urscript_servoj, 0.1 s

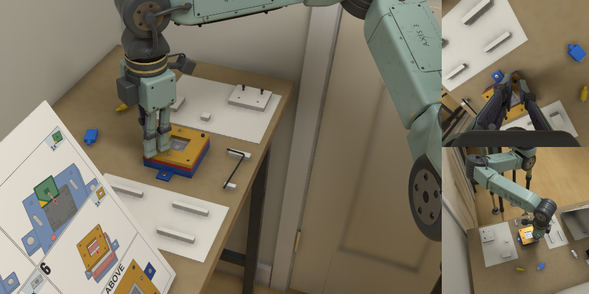R joints 78 112 -87 105 -68 87 163, 664 -186 46, 0 0 -100, 69 -72 0, 13. Torso joints 546. Base. Camera 494 461 594, 6 -76 -64, -99 -10 3
servoj([1.3694, 1.9510, -1.5199, 1.8391, -1.1924, 1.5152, 2.8455])
rq_move(228)
set_torso([0.546])
set_base([0.000, 0.000, 0.0000])

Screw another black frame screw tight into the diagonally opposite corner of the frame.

servoj([1.3648, 1.9156, -1.4936, 1.8302, -1.2189, 1.5512, 2.5415])
rq_move(227)
set_base([0.000, 0.000, -0.0002])
